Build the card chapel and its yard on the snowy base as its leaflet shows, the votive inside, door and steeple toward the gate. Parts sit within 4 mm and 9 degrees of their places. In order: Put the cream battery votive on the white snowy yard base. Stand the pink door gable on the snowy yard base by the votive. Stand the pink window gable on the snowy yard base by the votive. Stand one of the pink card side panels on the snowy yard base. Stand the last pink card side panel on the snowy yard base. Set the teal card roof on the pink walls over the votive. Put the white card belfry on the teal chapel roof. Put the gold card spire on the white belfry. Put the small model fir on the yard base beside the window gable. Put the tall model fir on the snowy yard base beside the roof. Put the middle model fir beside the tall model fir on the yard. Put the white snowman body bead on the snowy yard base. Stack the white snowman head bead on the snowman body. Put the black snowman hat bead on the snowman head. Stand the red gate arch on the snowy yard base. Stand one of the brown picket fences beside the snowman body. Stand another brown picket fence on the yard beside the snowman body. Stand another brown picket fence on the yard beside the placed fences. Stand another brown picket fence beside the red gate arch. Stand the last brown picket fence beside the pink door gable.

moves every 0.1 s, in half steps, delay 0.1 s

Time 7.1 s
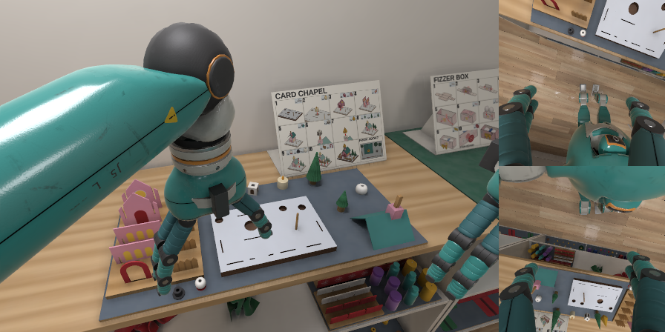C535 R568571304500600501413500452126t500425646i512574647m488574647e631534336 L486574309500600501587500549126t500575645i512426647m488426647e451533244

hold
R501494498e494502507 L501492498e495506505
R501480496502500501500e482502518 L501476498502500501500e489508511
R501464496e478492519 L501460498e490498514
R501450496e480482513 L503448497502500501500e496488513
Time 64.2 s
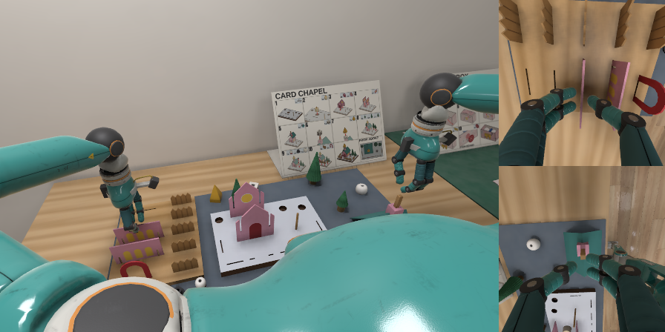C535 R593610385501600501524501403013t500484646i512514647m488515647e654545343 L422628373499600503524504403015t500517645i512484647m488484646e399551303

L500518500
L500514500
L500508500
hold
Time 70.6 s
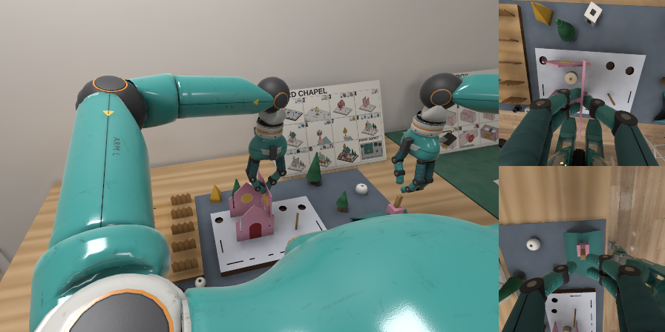C535 R593610385501600501524501403013t500484646i512514647m488515647e654545343 L505610386494600500597506525000t500508645i512493647m488493646e447540345

L500528500
L500524500
L500520500
L500518500
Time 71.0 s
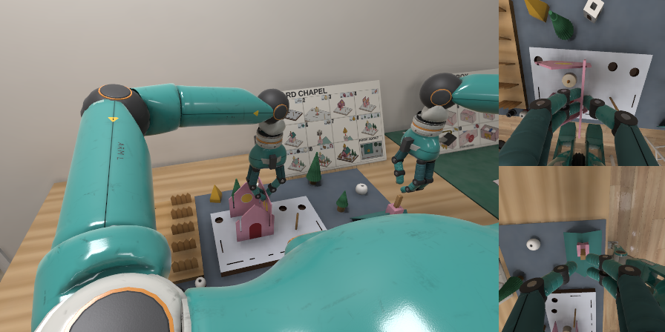C535 R593610385501600501524501403013t500484646i512514647m488515647e654545343 L505616386494600500597506525000t500508645i512493647m488493646e447543346

L500516500
L500514500
L500518500t500487494i500512494
L500522500
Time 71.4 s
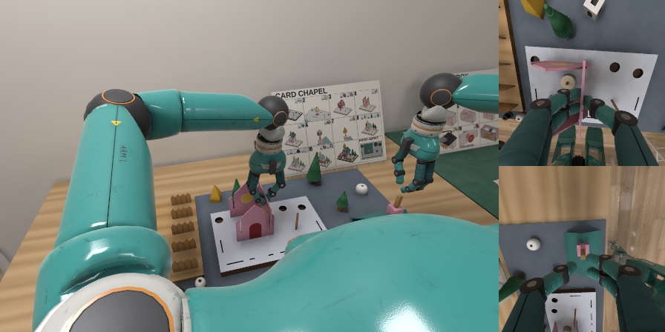C535 R593610385501600501524501403013t500484646i512514647m488515647e654545343 L505619386494600500597506525000t500508645i512493647m488493646e447545346

L500526500
L500526500
L500520500
L500514500
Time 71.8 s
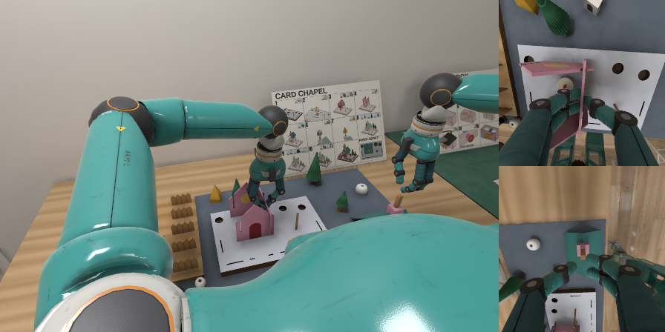C535 R593610385501600501524501403013t500484646i512514647m488515647e654545343 L505625386494600499597506525000t500508645i512493646m488493646e448548347

L500512500
L500510500
hold
hold
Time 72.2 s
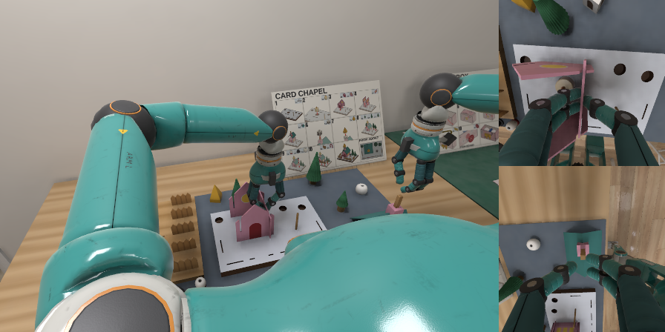C535 R593610385501600501524501403013t500484646i512514647m488515647e654545343 L505627386494600500597506525000t500508645i512493646m488493646e448550347

hold
Lt500493497i500506497m500506498
Lt500501500i500501500m500501500
Lt500502500i500499500m500498500
Lt500503500i500497500m500497500
Lt500503500i500496500m500496500
Lt500507500i500492500m500493500
Lt500505500
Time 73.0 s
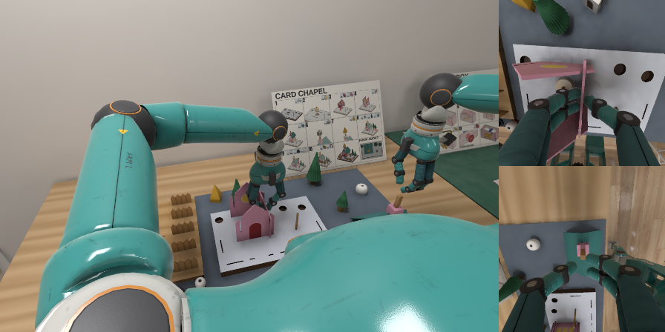C535 R593610385501600501524501403013t500484646i512514647m488515647e654545343 L505627386494600500597506525004t500511645i512491647m488490647e448550347

Lt500504500
hold
hold
L500492500
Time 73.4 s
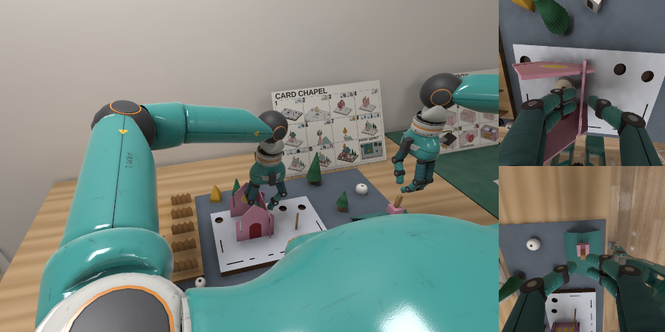C535 R593610385501600501524501403013t500484646i512514647m488515647e654545343 L505627386494600500597506525015t500517645i512484647m488484647e448550347

L500476500
L496462499
L494458499500504500500
L481466493500510500500e480474489
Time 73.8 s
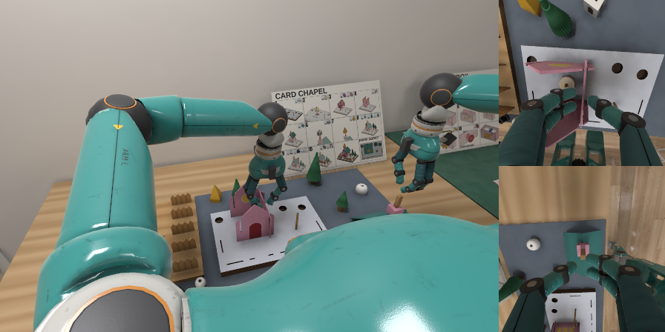C535 R593610385501600501524501403013t500484646i512514647m488515647e654545343 L505621386494600500597506525015t500517645i512484647m488484647e447547347

L460480486500518500500e462480480
L437492478500528498500e439490471
L416502471500540498500e421496460
L403508468499550498500e413500452
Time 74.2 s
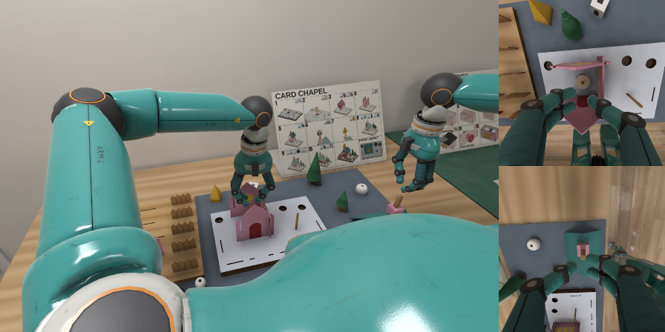C535 R593610385501600501524501403013t500484646i512514647m488515647e654545343 L494617383495600501600505507015t500517645i512484647m488484647e439543342

L399508467499558498500e413502442
L399508465498564500500e419502435
L399506465498566500500e425500430
L399508465498568500500e429502427
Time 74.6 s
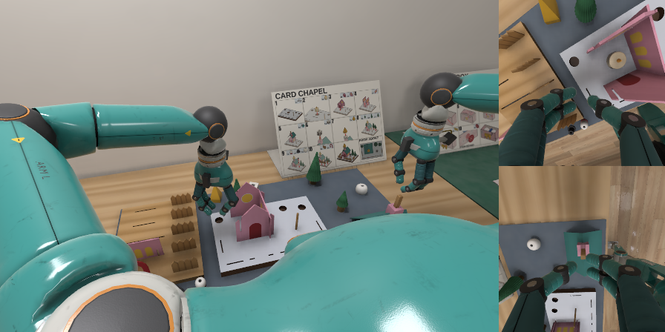C535 R593610385501600501524501403013t500484646i512514647m488515647e654545343 L472619375497600503593504463015t500517645i512484647m488484647e420543329

L399508467498568500500e437502423
L399506467496568499500e445500423
L399508467496566499500e453500423
L401510465496560499500e460500426
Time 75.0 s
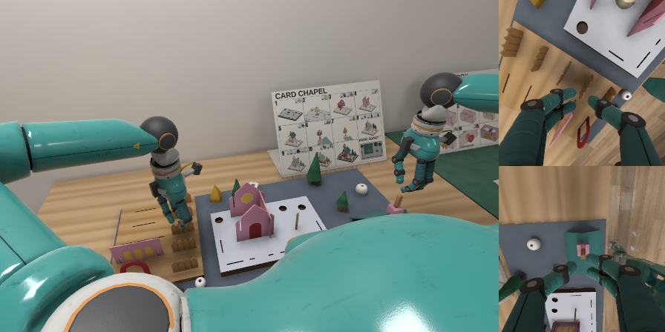C535 R593610385501600501524501403013t500484646i512514647m488515647e654545343 L449621367498600502562503422015t500517645i512484647m488484647e406543312

L407504469498552500500
L418510472498540500500
L435512480500530500500
L458520488500520500500
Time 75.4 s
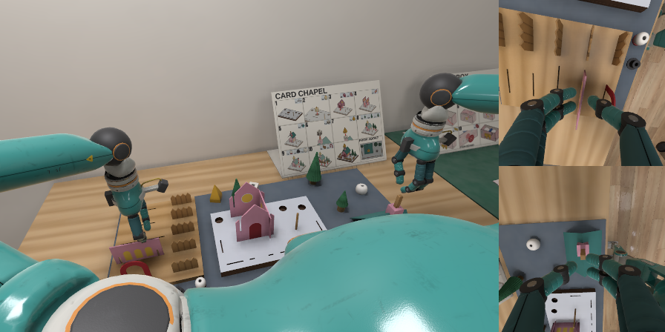C535 R593610385501600501524501403013t500484646i512514647m488515647e654545343 L430623361500600501532501405015t500517645i512484647m488484647e398543297

L479534493500512502500
L490538498
L498534500500502500500
L500524500
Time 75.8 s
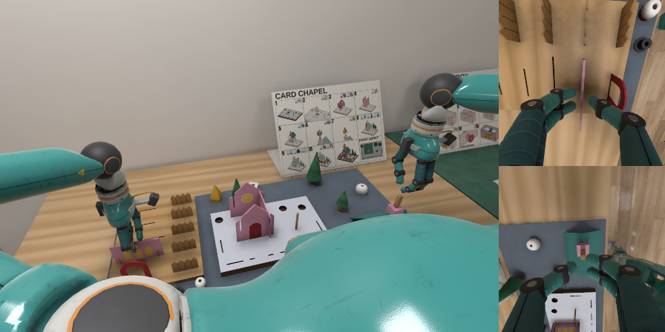C535 R593610385501600501524501403013t500484646i512514647m488515647e654545343 L426630359499600501524501403015t500517645i512484647m488484647e397546294

hold
hold
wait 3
Lt500495500i500505500m500505500
hold
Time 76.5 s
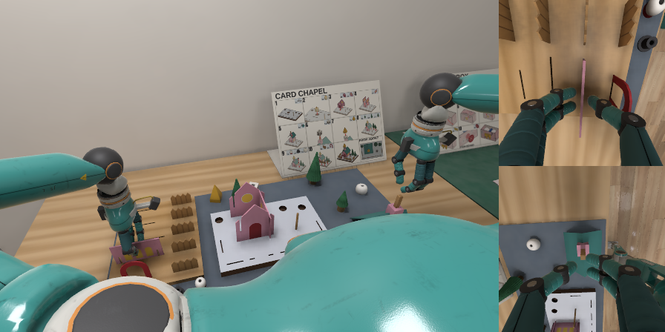C535 R593610385501600501524501403013t500484646i512514647m488515647e654545343 L426632359499600501524501403015t500517645i512484647m488484647e397547295

Li500505500m500505500
Lt500495500i500506500m500505500
Lt500495500i500505500m500505500
Li500506500m500505500
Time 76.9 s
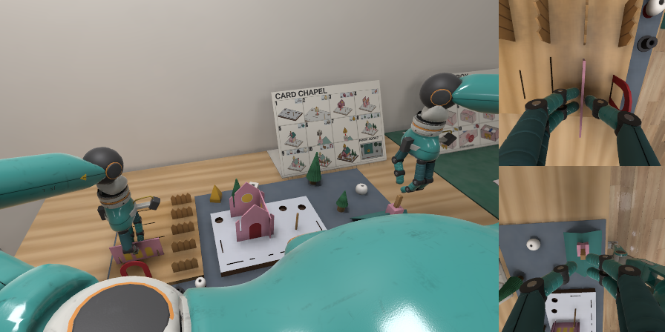C535 R593610385501600501524501403013t500484646i512514647m488515647e654545343 L426632359499600501524501403005t500512645i512489647m488489647e397547295

Lt500499500i500503500m500503500
Lt500495498i500505498m500504498
Lt500489495i500508496m500508496
Lt500485492i500511494m500511494
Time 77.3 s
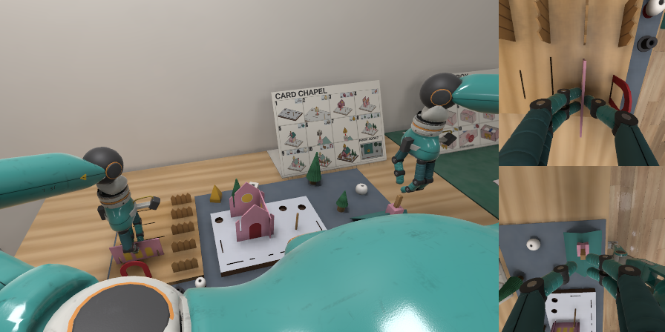C535 R593610385501600501524501403013t500484646i512514647m488515647e654545343 L426632359499600501524501403000t500510646i512492647m488492647e397547295

Lm500510495
Lt500485493i500512495m500511496
L500494498m500511495
L500484500
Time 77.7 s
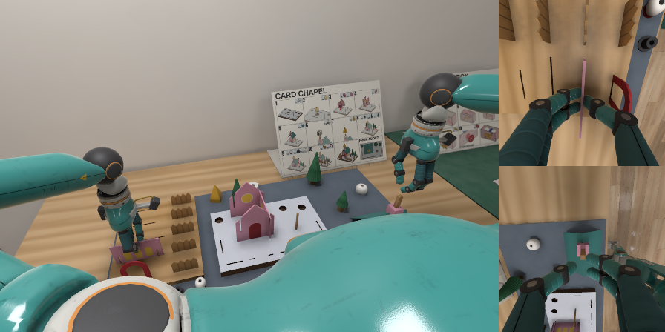C535 R593610385501600501524501403013t500484646i512514647m488515647e654545343 L426632359499600501524501403000t500508645i512493646m488493646e397547295

L502470500500496500500
L506456501500490500500
L515448506500480500500
L532444512500468500500e509476513
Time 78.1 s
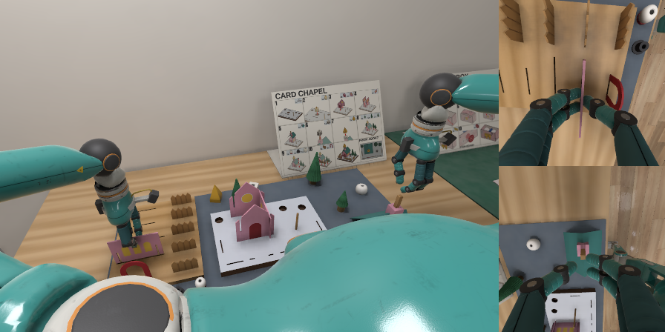C535 R593610385501600501524501403013t500484646i512514647m488515647e654545343 L426626359499600501527501404000t500508645i512493647m488493646e397545294

L553446519500458500500e515476530
L571452528500446500500e522480546
L585462533501436502500
L590466535501430502500
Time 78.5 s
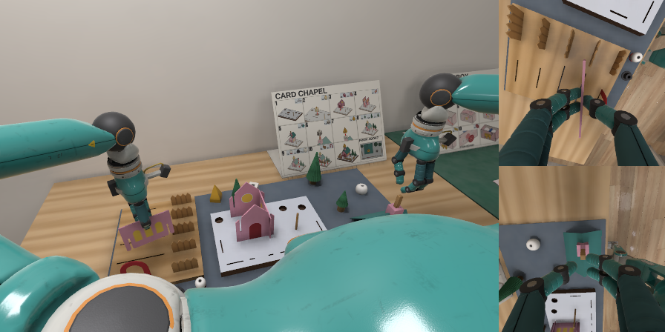C535 R593610385501600501524501403013t500484646i512514647m488515647e654545344 L437614363499600501556502417000t500508645i512493647m488493646e400540300

L593474533500426500500
L592476535502426500500
L592476535501428502500e557480572
L595476534501428502500
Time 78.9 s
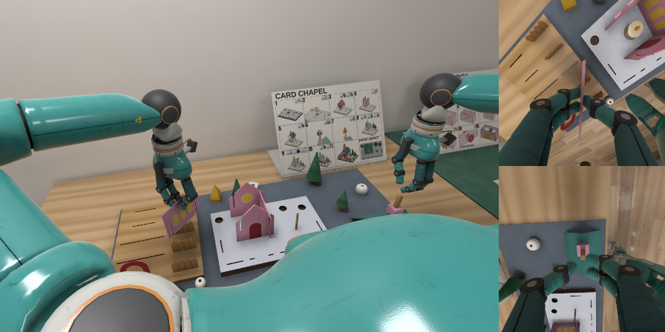C535 R593610385501600501524501403013t500484646i512514647m488515647e654545343 L457608371497600502591503458000t500508645i512493647m488493646e409538316

L591478533501434502500
L583478531502444500500
L569484527500456500500
L556492522500470500500
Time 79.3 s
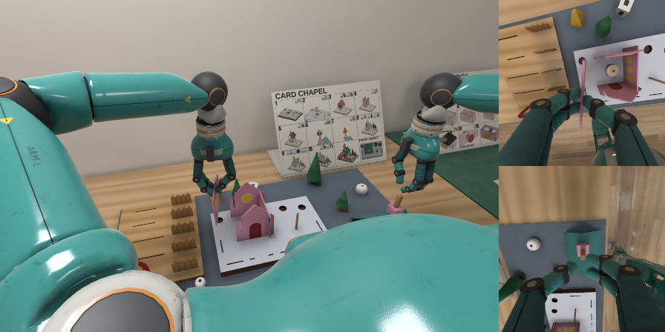C535 R593610385501600501524501403013t500484646i512514647m488515647e654545343 L477603378495600501600505506000t500508645i512493647m488493646e424534330

L540504514500482500500
L521514507500488500500
L507516504
L500508500502498500500
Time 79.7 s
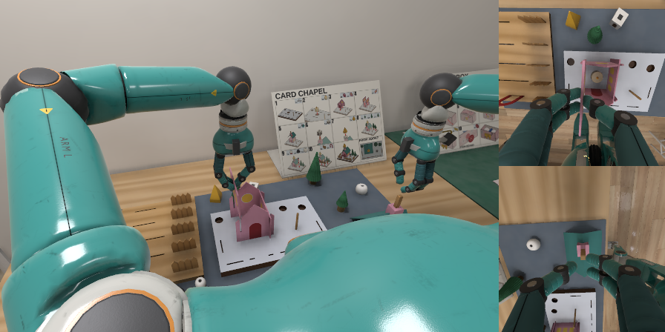C535 R593610385501600501524501403013t500484646i512514647m488515647e654545344 L487603382495600499597505523000t500508645i512493647m488493646e431534336

hold
L500500500
hold
hold
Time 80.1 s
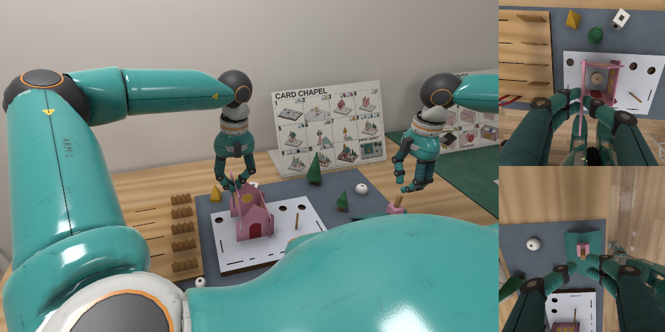C535 R593610385501600501524501403013t500484646i512514647m488515647e654545343 L487604382495600500597505524000t500508645i512493647m488493646e431535336

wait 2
L500502500499500504500
L500504500499500506500
L502506500
L502510500
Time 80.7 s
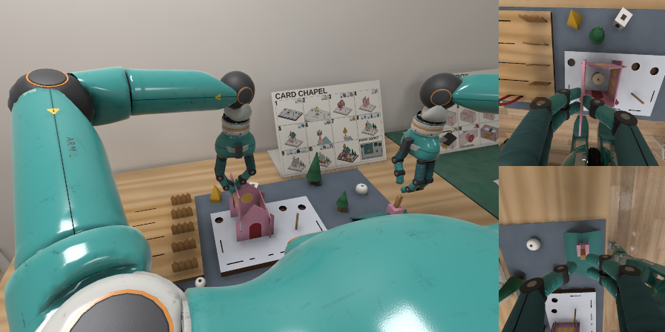C535 R593610385501600501524501403013t500484646i512514647m488515647e654545343 L487605382493600499597507523000t500508645i512493647m488493646e433535337

L500518500
L500524500
L500528500e503508503
L500532500
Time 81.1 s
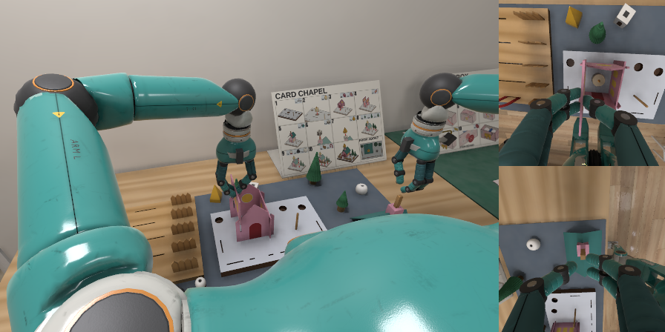C535 R593610385501600501524501403013t500484646i512514647m488515647e654545343 L487609382492600499597507523000t500508645i512493647m488493646e433536338

L500528500
L500526498
L500520500
L500516500
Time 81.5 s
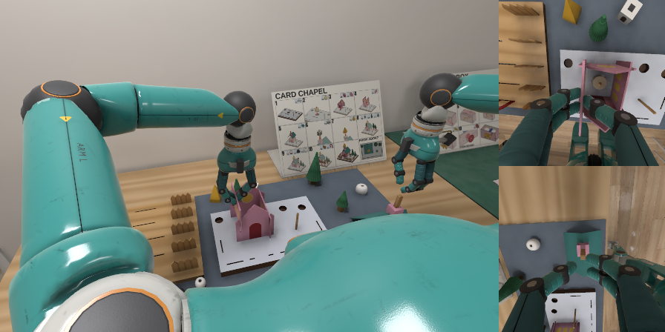C535 R593610385501600501524501403013t500484646i512514647m488515647e654545343 L487615382493600499597507524000t500508645i512493647m488493646e433539338

L500514500
L500514500
L500518500
L500522500
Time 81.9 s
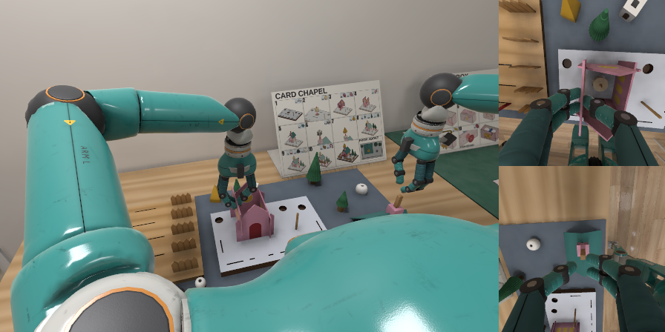C535 R593610385501600501524501403013t500484646i512514647m488515647e654545343 L487618382492600499597507523000t500508645i512493647m488493646e433541339

L500526500
L500526500
L500522500
L500516500
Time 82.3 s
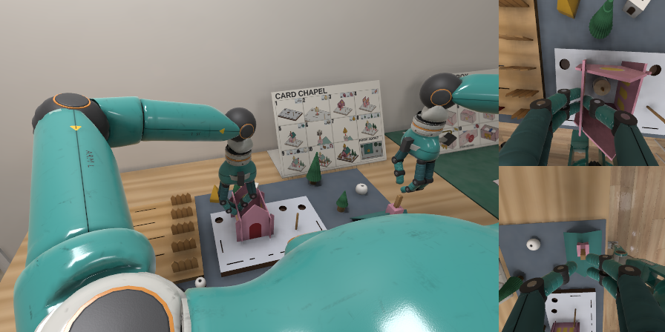C535 R593610385501600501524501403013t500484646i512514647m488515647e654545343 L487624382492600499597508523000t500508645i512493647m488493646e434544340

L500510500
L500508500
hold
hold
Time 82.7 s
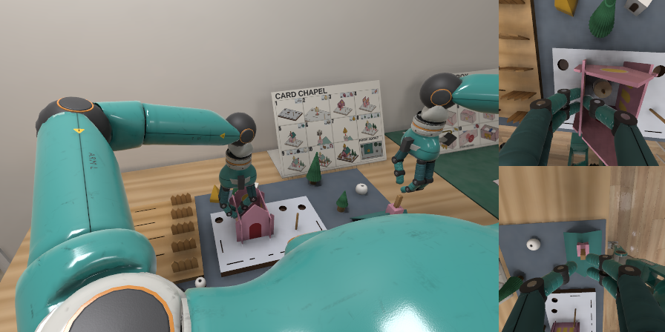C535 R593610385501600501524501403013t500484646i512514647m488515647e654545343 L487626382492600499597507523000t500508645i512493647m488493646e434545340

hold
R500508500t500492500i500508500m500508500 Lt500493497i500507497m500505498
R500516500t500484500i500517500m500516500 Lt500501500i500501500m500501500
R500518500t500485500 Lt500502500i500498500m500499500
R500514500 Lt500503500i500497500m500497500
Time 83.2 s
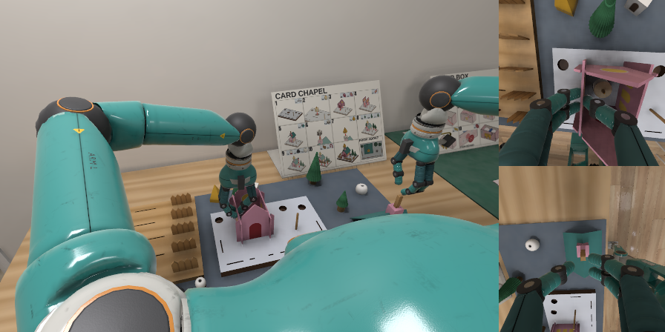C535 R593612385501600501524501403025t500478646i512520647m488520647e654546344 L487626382493600499597507523000t500509645i512493647m488493647e434545340

R500508500 Lt500503500i500496500m500496500
L500498500t500505500i500493500m500494500
L500486500i500495500
R500500500 L498470500
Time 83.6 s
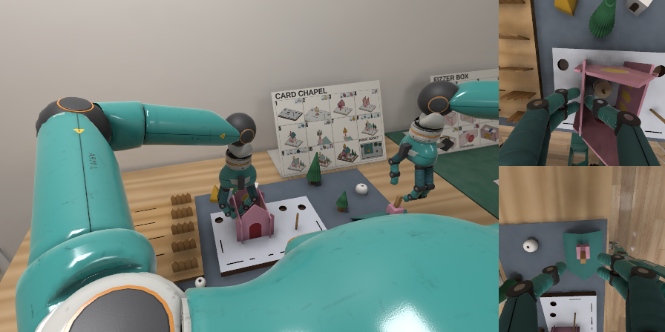C535 R593614385501600501524501403045t500468646i512531647m488530647e654546344 L487626382492600499597507523006t500513646i512489647m488489647e434545340

L494460499
L487456495
L464458487500500498500
L443460482
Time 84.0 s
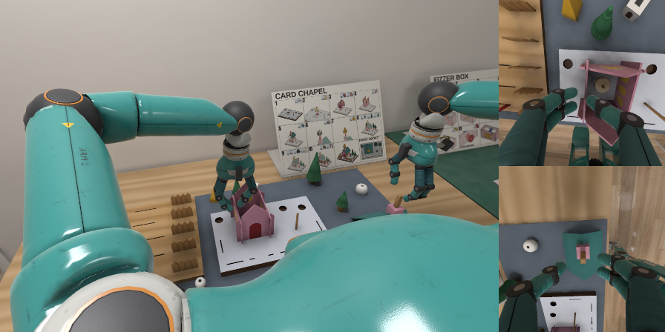C535 R593614385501600501524501403045t500468646i512531647m488530647e654546344 L485618381492600499597507523012t500515646i512486647m488486647e432541338

L423460477501500496500e441472446
L414460473499500496500
L411462470499500496500
L411462470499500496500
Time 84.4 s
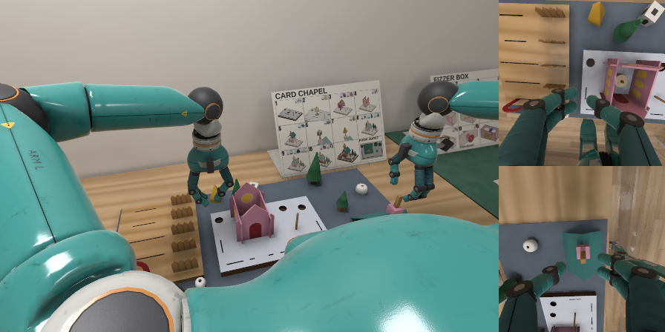C535 R593614385501600501524501403045t500468646i512531647m488530647e654546344 L470609376495600500597505524012t500515646i512486647m488486647e419536326

L416464471501500496500
L426468476501500496500
L439476479
L452484484
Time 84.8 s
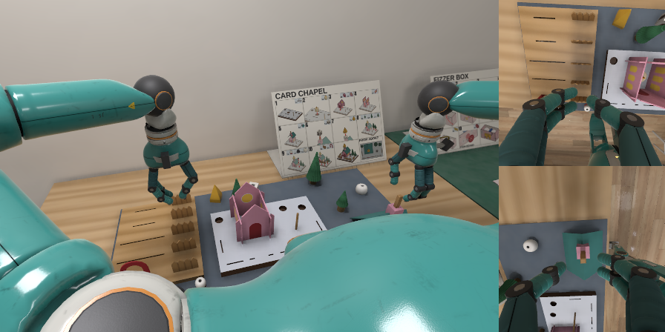C535 R593614385501600501524501403045t500468646i512531647m488530647e654546344 L451601370499600501597501523012t500515646i512486647m488486647e407534310

L467498490500500500500
L481508495
L492508498
hold
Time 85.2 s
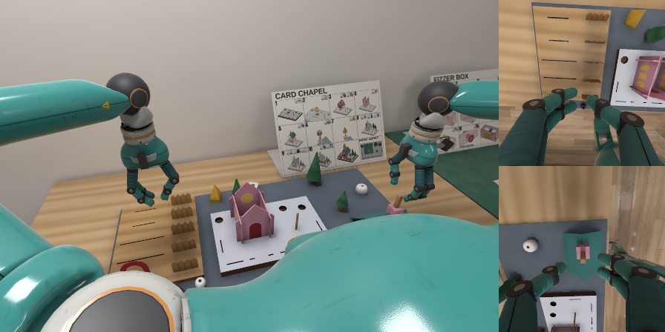C535 R593614385501600501524501403045t500468646i512531647m488530647e654546344 L444600367499600501597501523013t500515646i512486647m488486647e404534304

L500500500
hold
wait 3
R499510498t500503499i500498499m500497499e498496501
R497522495498500501500t500507499i500494499m500494499
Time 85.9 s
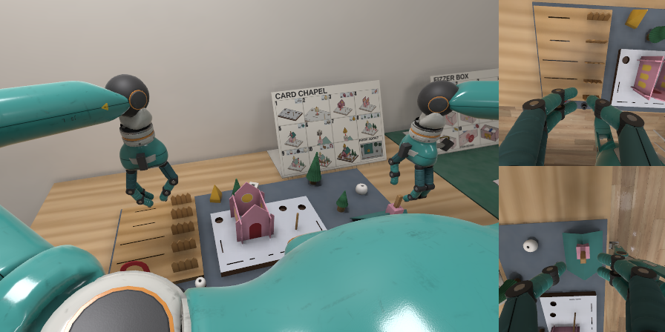C535 R593614385501600501524501403045t500468646i512531647m488530647e654546344 L443601367499600501597501524013t500515646i512486647m488486647e404534304

R499528496t500503499i500498499m500497499
R500536498t500507499i500495499m500494499
R500544500t500498501i500501501m500501501
R500550500i500501501m500502501
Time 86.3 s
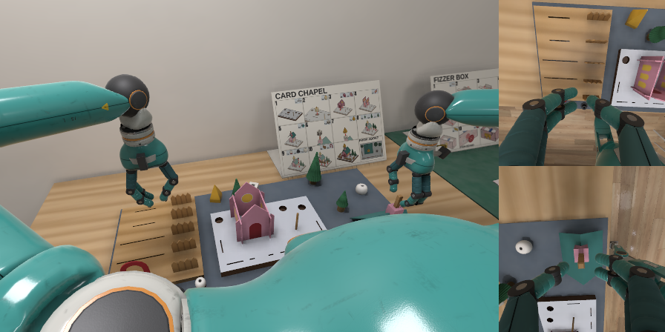C535 R593620384500600500524500403036t500473645i512527646m488526646e654548345 L443601367499600501597501524013t500515645i512486647m488486647e404534304

R500542500
R500528500
R500518500 L500500500
R500514500
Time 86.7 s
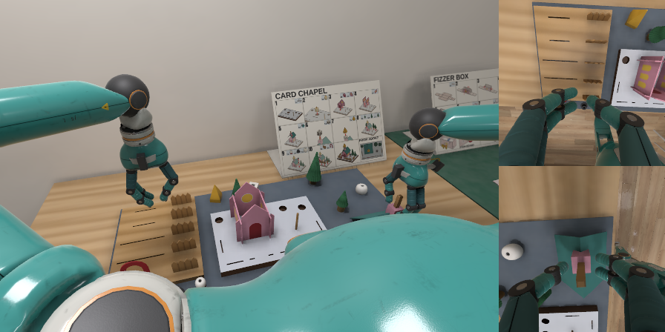C535 R593628384500600500524500403039t500471646i512528647m488527647e654551346 L443601367499600501597501524013t500515645i512486647m488486647e404534304

hold
hold
hold
Rt500506500i500495500m500494500
hold
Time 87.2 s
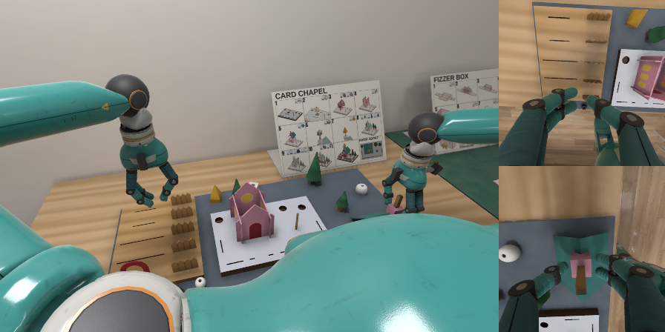C535 R593630384500600500524500403040t500471646i512528647m488528647e654552346 L443601367499600501597501524013t500515646i512486647m488486647e404534304

Rt500506500i500495500
Rt500506500i500495500m500494500
Rt500506500i500495500m500494500
Rt500503500i500495500m500494500
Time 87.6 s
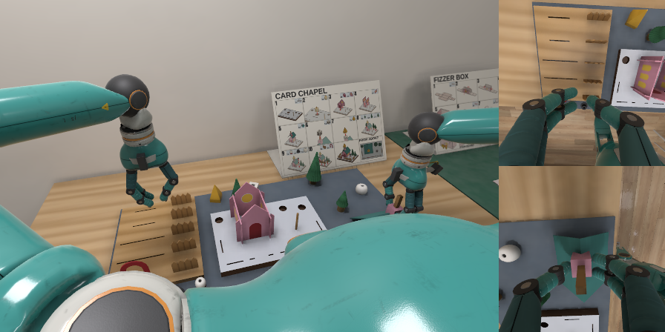C535 R593630384500600500524500403028t500477646i512523647m488522647e654552346 L443601367499600501597501524013t500515646i512486647m488486647e404534304

Rt500502499i500499500m500498499
Rt500508497i500496498m500494498
Rt500514495i500492497m500490496
Rt500518493i500488496m500487495
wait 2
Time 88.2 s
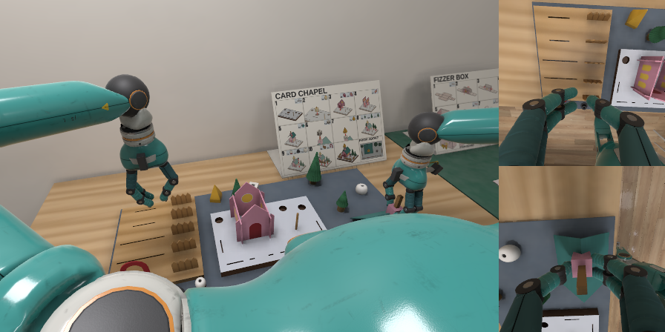C535 R593630384500600500524500403023t500480646i512520646m488520647e654552346 L443601367499600501597501524013t500515646i512486647m488486647e404534304

R498492500500502500500t500516494m500487496
R496476499500504500500
R483460494500508500500
R463448483500516500500
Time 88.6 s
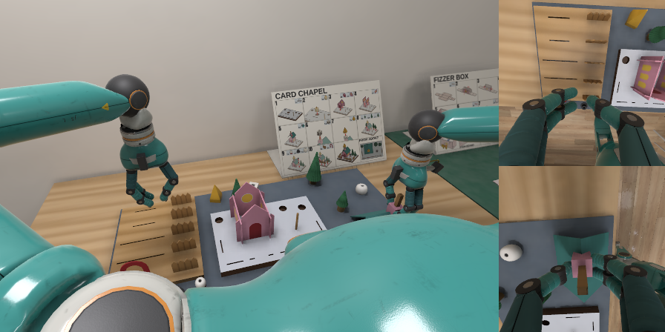C535 R592628384500600500523500403023t500480645i512520646m488520647e654551346 L443601367499600501597501524013t500515646i512486647m488486647e404534304

R445442474500522500500
R430438468500528500500
R422436466498534500500e460490546
R420436466498538500500e453486550
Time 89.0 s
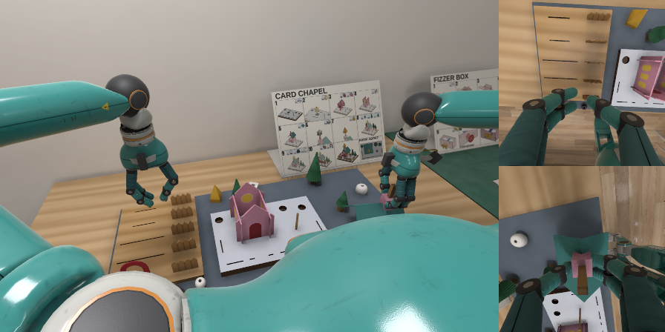C535 R581615379500600501507501400023t500480645i512520646m488520647e650549351 L443601367499600501597501524013t500515645i512486647m488486647e404534304

R420436464498542500500e444484552
R420436464498544500500e436482550 Le500494500
R419438468500546500500e428478550
R416442473500548500500e418474548 L500498500500500498500
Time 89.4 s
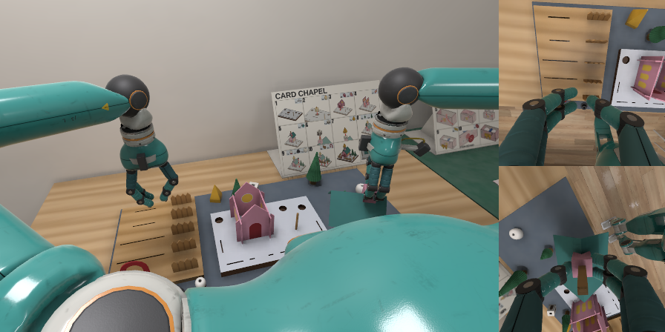C535 R564601371500600500476500403023t500480645i512520646m488520647e637546362 L443601367499600501597501524013t500515646i512486647m488486647e404534304

R410452480498548500500e408474547
R402458488500548500500e401472542
R400468498500548500500 L500502500
R397476510500546502500
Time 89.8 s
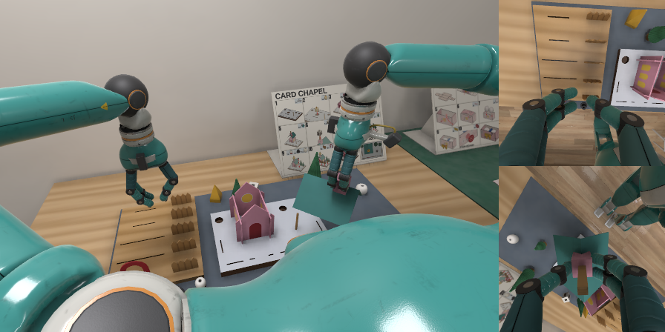C535 R544590367501600501443501418023t500480645i512520646m488520647e617540372 L443601367500600501597500524013t500515645i512486647m488486647e404534304

R396486520500546502500
R397494526500544500500
R400504529502542500500
R404516530502538500500
